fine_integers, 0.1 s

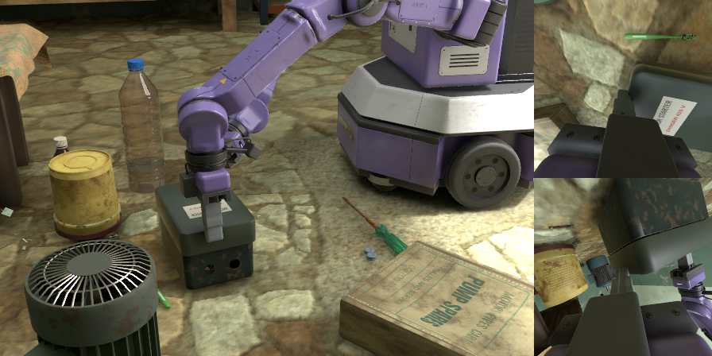R 628 246 124, 62 70 -35, -70 70 17, 0. L 601 476 117, -4 8 -100, 24 -97 -9, 0. Camera 619 1444 661, -11 -90 -42, -99 12 -1
62834,24559,12364,-6524,18824,6827,0,60074,47607,11698,-30356,-3727,388,0

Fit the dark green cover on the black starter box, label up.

62159,25695,12263,-6573,18699,7114,25,60494,46522,11567,-30628,-3433,323,0
